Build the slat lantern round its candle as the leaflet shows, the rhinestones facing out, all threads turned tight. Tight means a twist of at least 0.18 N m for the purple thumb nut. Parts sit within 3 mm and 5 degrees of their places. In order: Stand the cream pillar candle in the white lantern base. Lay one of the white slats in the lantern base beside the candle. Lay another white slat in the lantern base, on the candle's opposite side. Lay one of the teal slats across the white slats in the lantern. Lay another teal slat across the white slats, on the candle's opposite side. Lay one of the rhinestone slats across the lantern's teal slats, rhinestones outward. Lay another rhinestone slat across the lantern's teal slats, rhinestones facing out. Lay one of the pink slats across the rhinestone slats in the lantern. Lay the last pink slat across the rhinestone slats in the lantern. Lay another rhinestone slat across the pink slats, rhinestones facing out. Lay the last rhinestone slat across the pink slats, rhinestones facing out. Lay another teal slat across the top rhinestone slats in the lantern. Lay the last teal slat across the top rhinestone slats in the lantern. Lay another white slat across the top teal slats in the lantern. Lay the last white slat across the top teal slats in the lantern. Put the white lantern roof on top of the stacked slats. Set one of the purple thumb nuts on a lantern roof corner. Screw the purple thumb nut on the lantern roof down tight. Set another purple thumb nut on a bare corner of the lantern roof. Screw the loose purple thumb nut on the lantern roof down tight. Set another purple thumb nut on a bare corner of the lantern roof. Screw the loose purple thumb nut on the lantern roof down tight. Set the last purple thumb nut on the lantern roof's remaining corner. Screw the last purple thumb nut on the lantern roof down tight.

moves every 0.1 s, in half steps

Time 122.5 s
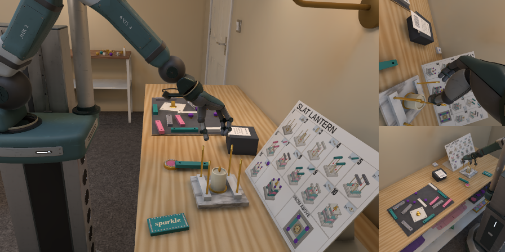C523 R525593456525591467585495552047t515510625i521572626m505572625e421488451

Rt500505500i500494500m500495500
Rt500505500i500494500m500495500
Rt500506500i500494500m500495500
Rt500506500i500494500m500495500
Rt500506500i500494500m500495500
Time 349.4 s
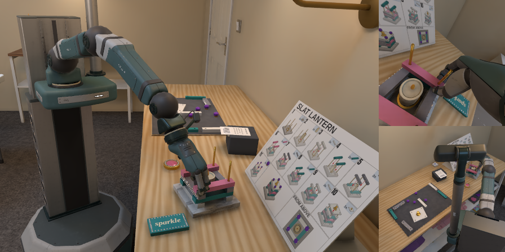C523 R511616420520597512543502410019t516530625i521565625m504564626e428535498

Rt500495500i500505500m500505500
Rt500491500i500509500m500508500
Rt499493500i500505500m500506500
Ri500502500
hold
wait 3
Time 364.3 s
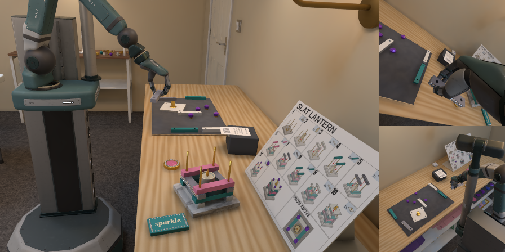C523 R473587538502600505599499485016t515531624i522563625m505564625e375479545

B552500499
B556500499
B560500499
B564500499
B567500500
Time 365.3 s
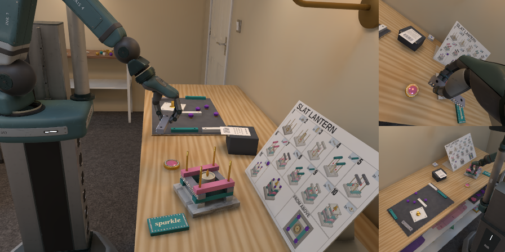C523 R486587468502600505599499484016t515531624i522563625m505564625e387479476

B572500500
B569500500
Rt503519494 B567500500
B564500499
B561500499
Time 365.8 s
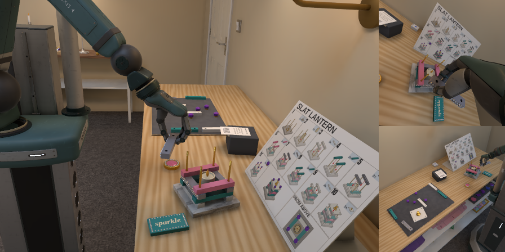C523 R493587431502600505599499484017t515531625i522563625m505563625e394479439

B557500500
B552500500
B547500500
B541500499
B535500500
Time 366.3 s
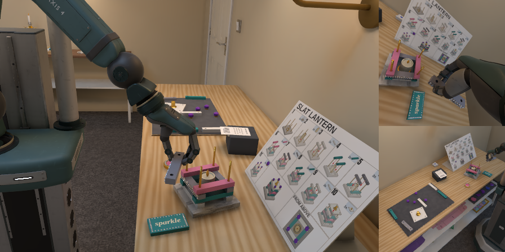C523 R497587405502600505599499484017t516531625i522563625m505563625e399479412

B529500500
B523500500
B516500500
B508500500
B503500503
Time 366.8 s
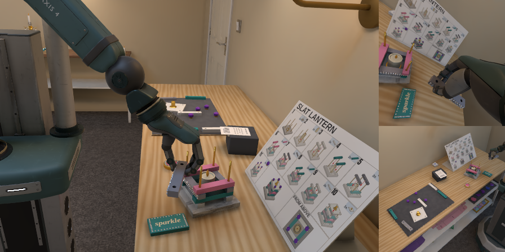C523 R499587396502600505599499484017t516531625i522563625m505563625e401479401

B504500512
B509500526
B515500540
R500500500 B520501552
B524501563
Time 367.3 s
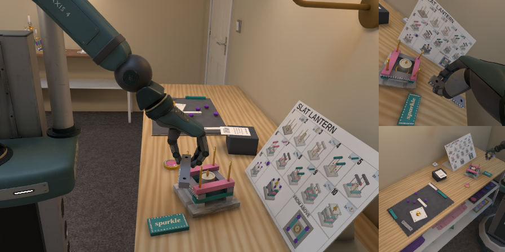C523 R502587406501600505600499498016t516531625i522563625m505563625e404479398

B526501569
R500500500 B527501572
B528502574
B528502573
B526501567
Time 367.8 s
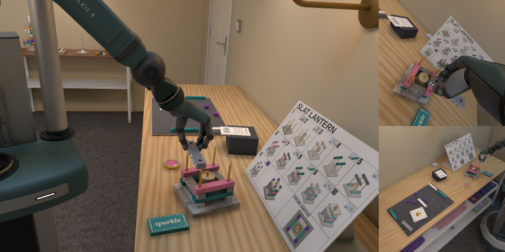C523 R505587426500600505597499524016t516531625i522563625m505563625e413479392

B522501559
B518501550
B514501538
B509500523
R500500497 B504500509
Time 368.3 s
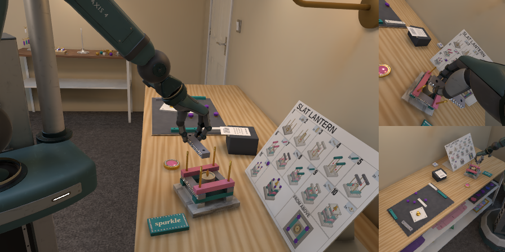C523 R505587436499600505592499538016t516531625i522563625m505563625e419479389

hold
hold
hold
R498488501
R496482505500498497500
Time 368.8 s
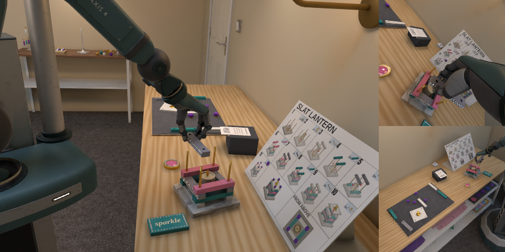C523 R505586436499600505592499538016t516531625i522563625m505563625e418479389

R494508509502496496500
R494540509502496496500
R496550508
R496540505
R497522502
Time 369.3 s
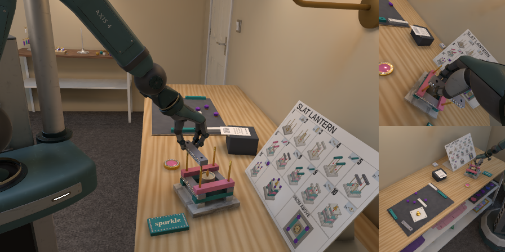C523 R504595438501600506592497540016t516531625i522563625m505563625e422481391

hold
hold
hold
R503502500
R504504499498500501500
hold
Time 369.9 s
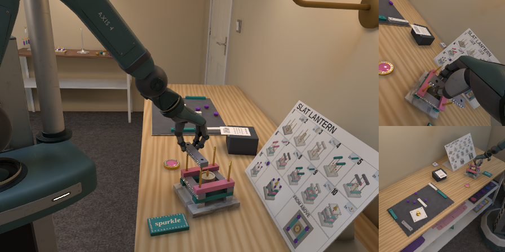C523 R504596438501600506591497540016t516531625i522563625m505563625e424481392

hold
hold
R500504500501502502500
R500506500
R500508500
R499512498
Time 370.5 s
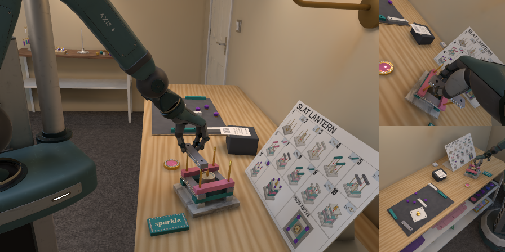C523 R504597438500600506592498539016t516531625i522563625m505563625e425481392

R499512498
R500512500
hold
hold
hold
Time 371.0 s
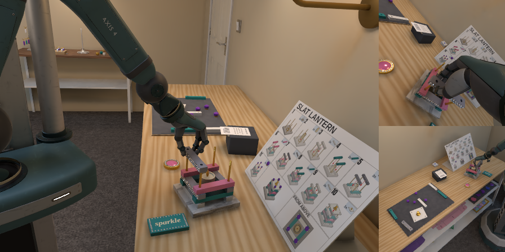C523 R504599438500600506592498539016t516531625i522563625m505563625e426482393

R500510500
R500518500
R500522500
R499522498
R499522498
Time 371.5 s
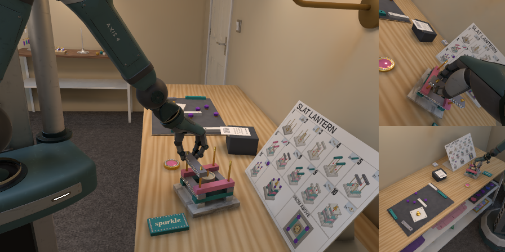C523 R504604438500600506592498539016t516531625i522563625m505563625e430483395

R500520497
R500512500
R500504500
hold
hold
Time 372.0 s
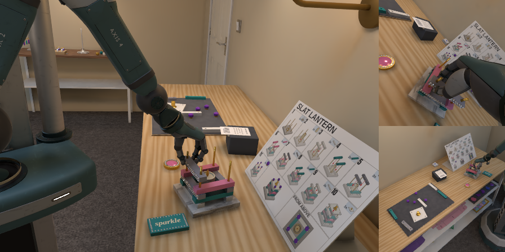C523 R504606438500600506592498539017t516531625i522563625m505563625e432484396

R500508500
R500518500
R500524500
R499524498
R499520498
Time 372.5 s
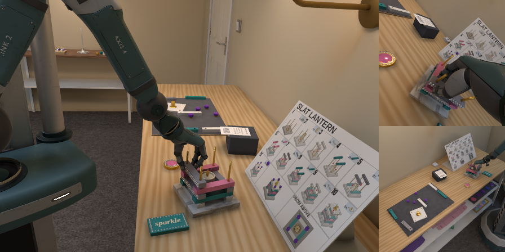C523 R504612438500600506592498539017t516531625i522563625m505563625e435486398

R500518500
R500512500
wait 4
Rt501509498i499493498m500497499
Rt500499500i500499500m500499500
Rt500498500i500502500m500502500
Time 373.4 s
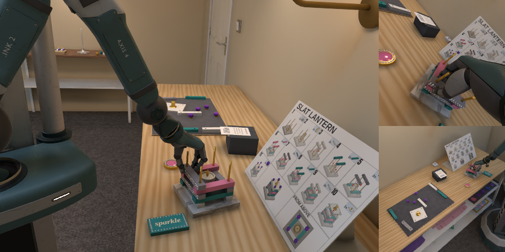C523 R504613438500600506592498539019t515529625i522563626m505564625e437487399

Rt500496500i500504500m500504500
Rt500492500i500509500m500510500
Ri500508500m500507500
Ri500505500
Rt500499500m499500500
hold
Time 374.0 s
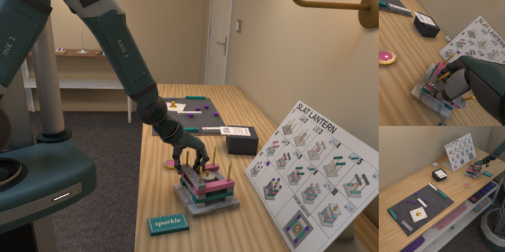C523 R504614438500600506592498539035t515522625i522572626m504572625e437487399

hold
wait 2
R500474500
R500450500
R500434500
R500434500498498501500
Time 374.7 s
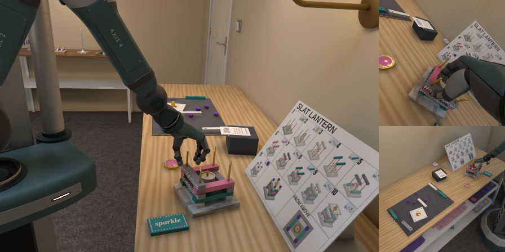C523 R504605438500600506592497539035t515522625i522572626m504572625e431484395

R501458502
R501486502500500500500
hold
hold
R512486516500498500500t500495500i499504500m500505500
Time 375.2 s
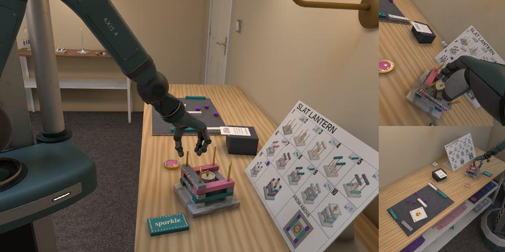C523 R504599439500600506592498540035t515522625i522572626m504572625e427482393

R525472539500494500500t500483500i499516500m500517500
R544472565500492500500t500472500i500527500m500523501
R558476584500490500500t500469496i500531496m500533497
R562474594500490500500t500470491i500531490m500533491
R560470595500490500500t498480491
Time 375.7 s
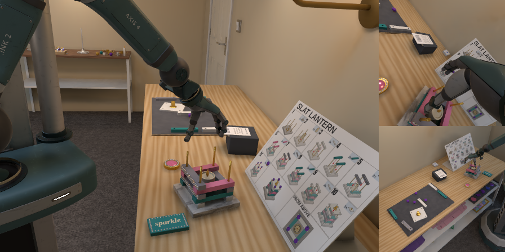C523 R517592456499600505588499547096t515486622i521608622m504608623e434486400

R553470585502492499500t497487493
R544476569502494499500t497494497
R526486540t501497498i500501499
Rt502499499i500501499
Rt502500499
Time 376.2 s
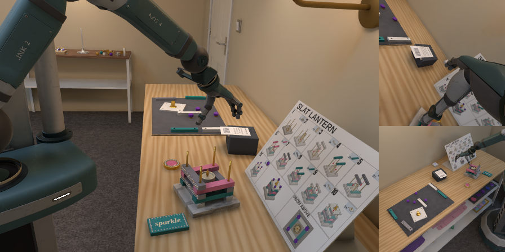C523 R526587471499600505586499551096t514474616i521619616m504620617e440492407

hold
hold
B497500493
B492500480
R500498497 B486500464
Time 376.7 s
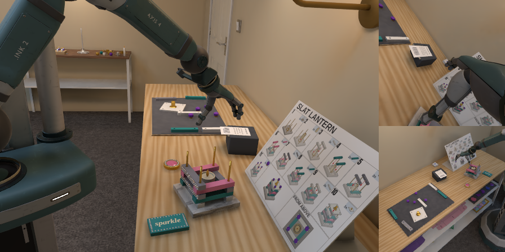C523 R527587469499600506587498549096t515475615i521620616m504620617e440492407

B481501451
B477501440
R499500498 B474502433
B473502429
B472502428
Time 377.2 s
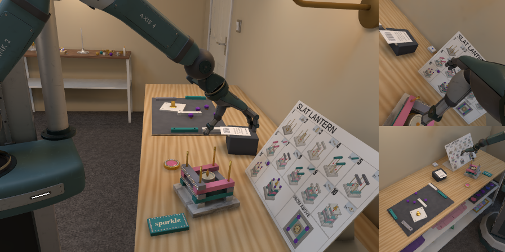C523 R534587446500600505596498528096t515475615i521620616m504620617e435491405

B472502429
B474502433
B477502441
B481501452
B486501465
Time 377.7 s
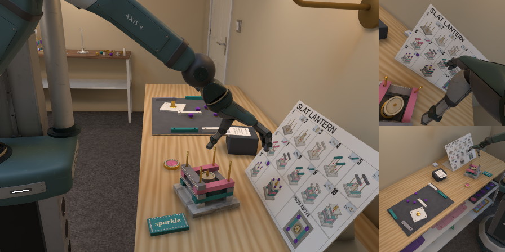C523 R535587422502600505600498504096t515475615i521620616m504620617e429491406

R501500502 B491501478
hold
R500500500 B497500499
B493500501
B486500501
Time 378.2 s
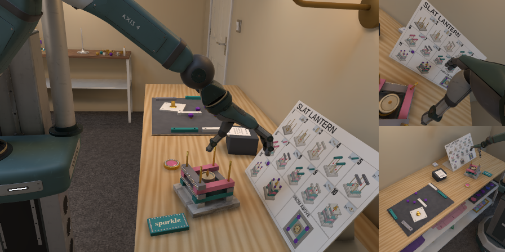C523 R534587419502600505600498500096t515475615i521620616m504620617e428491407

B481500502
B476500503
B471500503
B467500504
B462500504
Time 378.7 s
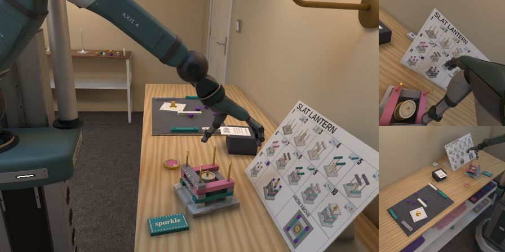C523 R531587434502600505600498501096t515475615i521620616m504620617e425491421

B457500504
B453500504
B449500505
B445500505
B442500505
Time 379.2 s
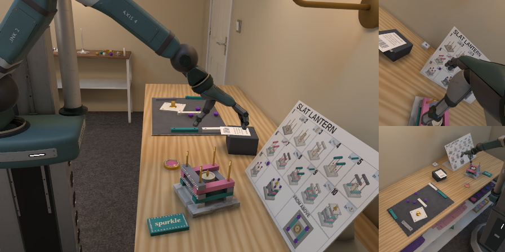C523 R526587461502600505600498502096t515475615i521620616m504620617e420491447

B439500505
B436500505
B433500505
B431500506
B429499506
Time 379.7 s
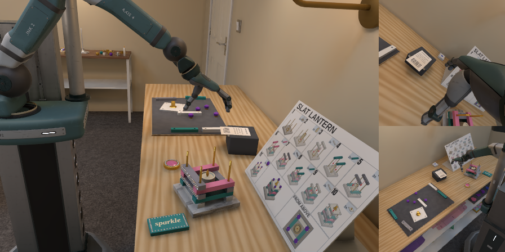C523 R518587499502600505600498504096t515475615i521620616m504620617e412491483

B427499506
B426500505
B426500504
B426500506
B425499506
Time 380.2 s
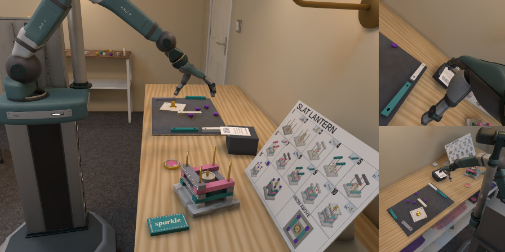C523 R508587541502600505600498506096t515475615i521620616m504620617e402491522

B425499506
B426500505
B428500504
R500500500 B429500506
B431499506
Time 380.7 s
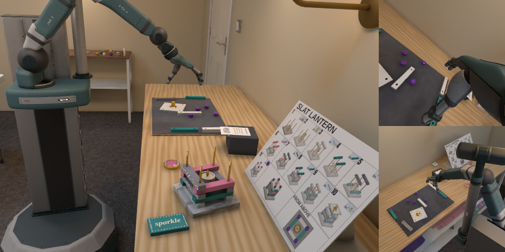C523 R497587582501600505600498508096t515475615i521620616m504620617e392492562

B433499505
B436500504
B439500503
B442500505
B445500505
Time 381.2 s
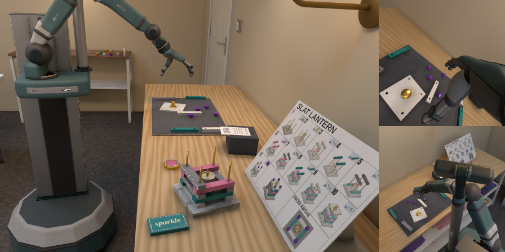C523 R487587618501600505599498510096t515475615i521620616m504620617e382492596

B449500504
B453500504
B457500503
B462500503
B467500503
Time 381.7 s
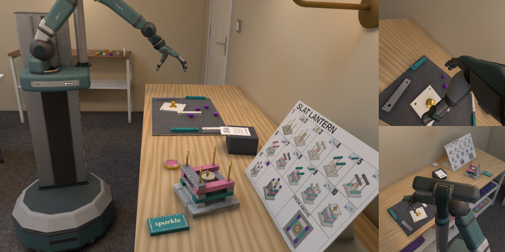C523 R479587644501600505599498511096t515475615i521620616m504620617e375492620

B471500503
B476500502
B482500501
B487500501
B492500500
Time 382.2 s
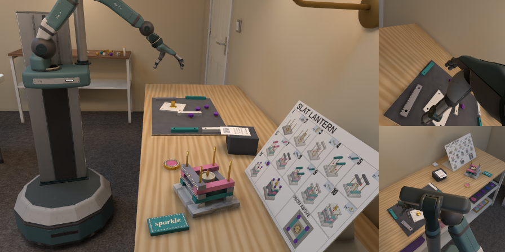C523 R475587657501600505599498512096t515475615i521620616m504620617e371492632

hold
hold
hold
hold
hold
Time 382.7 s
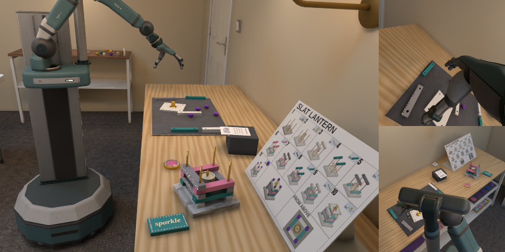C523 R475587657501600505599498512096t515475615i521620616m504620617e371492633

hold
R498492501
R497494502497498500500
R496534501496494498500
R494582502494492499500
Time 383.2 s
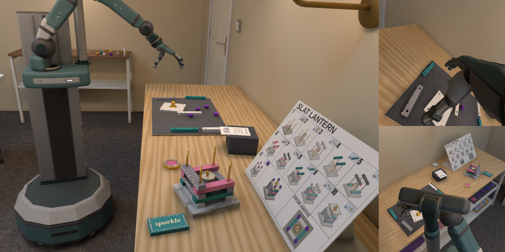C523 R474589657502600504599498514096t515475615i521620616m504620617e371492633

R495606503494492499500
R495606503496494498500
R491596501496494498500
R494582502497494500500
R496566501497496500500
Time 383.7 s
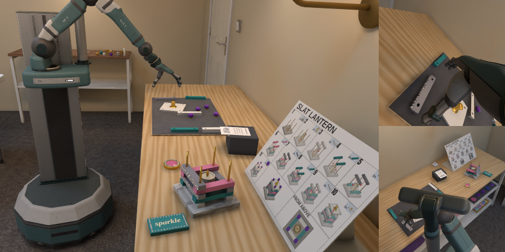C523 R473616658502600500598498521096t515475615i521620616m504620617e383502636

R497550500
R497528500
hold
R500500500
hold
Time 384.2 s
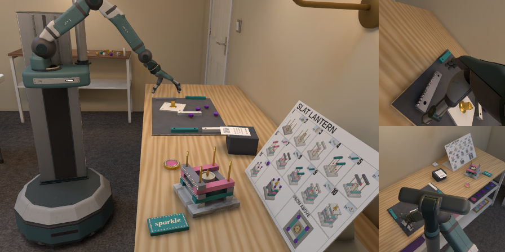C523 R473623658502600500598498521096t515474615i521620616m504620617e386505637

R500502500
R500520500
R500540500
R501544502
R501534502
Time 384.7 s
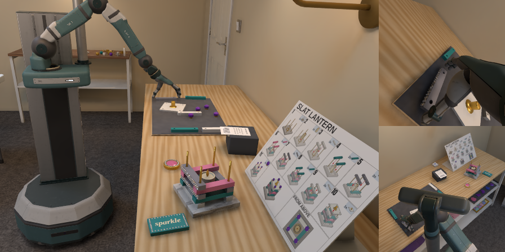C523 R473631658502600500598498521096t515475615i521620616m504620617e390509637

R500518500
hold
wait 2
Rt500504503i500495504m500495504
Rt500505503
Ri500494504m500495503
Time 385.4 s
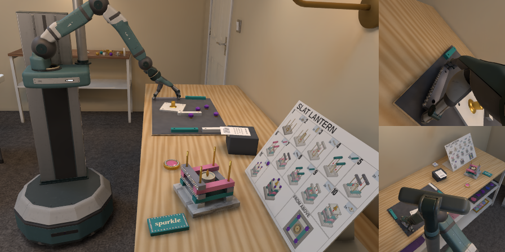C523 R473632658502600500598498521096t515477617i521616618m504616620e391511637

Ri500492504m500494503
Ri500497501m500494503
Rt500497498
Rt500501500i500497501m500500499
Rt500506502i500495502m500500499
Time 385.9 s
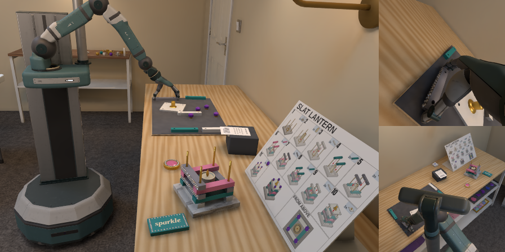C523 R473632658503600500598498521096t515477617i521612620m504611623e391511637

Rt500508503i500495502
Ri500495502m500499500
Rt500504502i500494503m500498501
hold
Rt499503501
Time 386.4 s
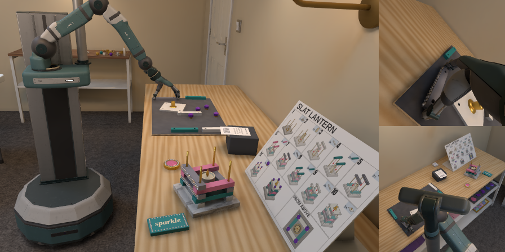C523 R473632658503600500598497521096t515480619i521613621m504612622e391511637

hold
hold
R500472500
R503444493
R514436465500506500500
R533446432500514500500t500504501i500496501m500496501
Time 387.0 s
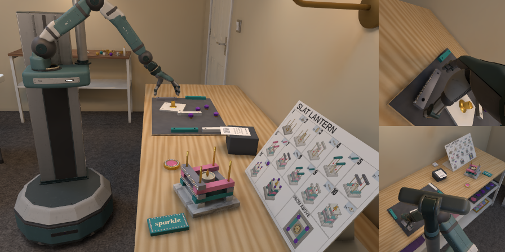C523 R474623655503600499598497520096t515483620i521607623m504610623e387506635

R546468403501520502500t501501501i500498501m500496502
R549488386503524500500t501502502i500498501
R547498376502524499500m500497502
R542500372502524499500t500503502i500499501m500497501
R535500370502524499500t500504502i500494501m500495500
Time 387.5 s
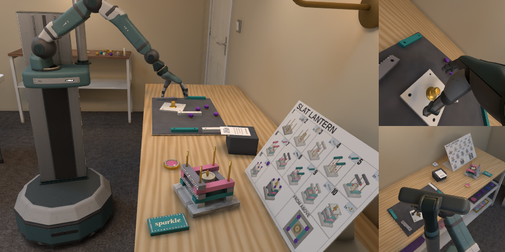C523 R487618626502600501600498498096t515486622i521604625m504605625e390508623

R524500392500520500500t500504502i500492501m500495500
R511500443t500504501m500495500
Rt500504501i500496500m500494500
Rt500506501i500496500m500495500
R500500500500500500500t500506501i500496500m500495500
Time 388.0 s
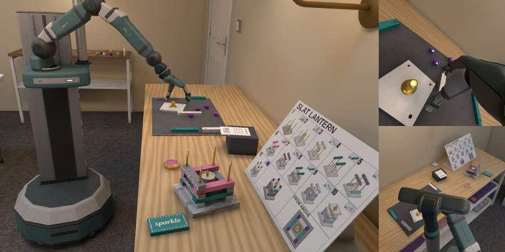C523 R490619612502600501599498489089t515492624i521594626m504597625e392511617

Ri500496500m500495501
Ri500496500m500495500
Rt500502499i500496500m500495500
Rt500503500i500496500m500495500
Rt500504500i500496500m500495500
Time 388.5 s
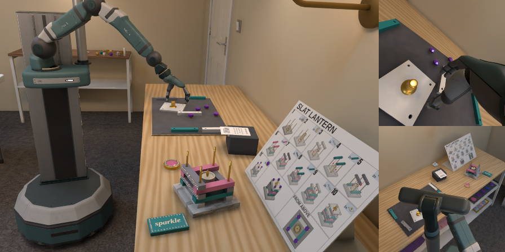C523 R490619612502600501599498489075t516498625i521588626m504589625e392511617

Rt500504500i500496500m500495500
Rt500504500i500496500m500495500
Rt500504500i500495500m500495500
Rt499504500i500495500m500495500
Rt499504500i500495500m500495500
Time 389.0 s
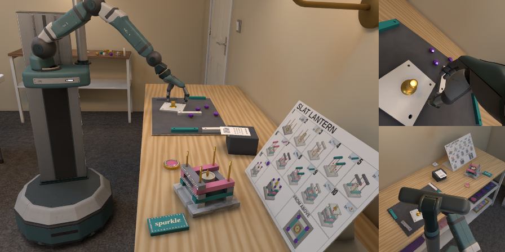C523 R490619612502600501599498489062t515504625i521581626m504582625e392511617

Rt500504500i500495500m500495500
Rt500504500i500495500m500495500
Rt500504500i500495500m500495500
Rt500504500i500494500m500495500
Rt500504500i500494500m500495500
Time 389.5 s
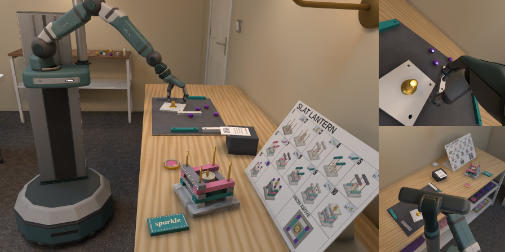C523 R490619612502600501599498489049t515510625i521573626m504574625e392511617

Rt500505500i500494500m500495500
Rt500505500i500494500m500495500
Rt500505500i500494500m500495500
Rt500506500i500494500m500495500
Rt500506500i500494500m500495500
